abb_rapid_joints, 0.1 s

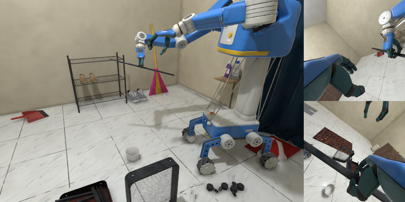R joints 51 21 -16 55 66 -84 -65, 670 -114 710, 0 -1 -100, 15 99 -1, 6, tips 17 31 107, 18 60 108, 7 45 62. L joints 64 71 -67 124 26 -51 74, 601 130 863, 40 -14 -91, -86 28 -42, 50, tips 15 -15 124, 22 -79 125, 4 -80 125. Torso joints 454. Base. Camera 735 1108 983, -10 -91 -40, -99 11 0
T_ROB_R: MoveAbsJ [51.3,21.0,-16.2,54.7,66.0,-84.5,-65.1], vmax, fine, tool0;
T_ROB_R: g_MoveTo 6.0;
T_ROB_R: Set_thumb [17.0,31.5,107.2];
T_ROB_R: Set_index [18.0,60.2,108.1];
T_ROB_R: Set_middle [6.8,44.8,62.3];
T_ROB_L: MoveAbsJ [63.5,70.9,-66.9,124.4,26.2,-50.8,74.2], vmax, fine, tool0;
T_ROB_L: g_MoveTo 49.8;
T_ROB_L: Set_thumb [15.2,-14.5,124.0];
T_ROB_L: Set_index [21.5,-78.9,125.2];
T_ROB_L: Set_middle [4.2,-79.7,124.9];
Set_torso [454.1];
Set_base [0.0,0.0,0.0];

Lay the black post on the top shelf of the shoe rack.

T_ROB_R: MoveAbsJ [51.3,21.0,-16.1,54.7,66.1,-84.5,-65.1], vmax, fine, tool0;
T_ROB_R: g_MoveTo 0.0;
T_ROB_R: Set_thumb [18.5,39.9,100.7];
T_ROB_R: Set_index [19.4,51.2,104.1];
T_ROB_R: Set_middle [6.8,44.8,62.2];
T_ROB_L: MoveAbsJ [63.6,70.8,-67.0,124.4,26.2,-50.9,74.1], vmax, fine, tool0;
T_ROB_L: Set_thumb [15.7,-15.1,124.0];
T_ROB_L: Set_index [21.6,-79.1,125.2];
T_ROB_L: Set_middle [4.2,-79.6,124.9];
Set_base [8.7,-20.4,0.4];
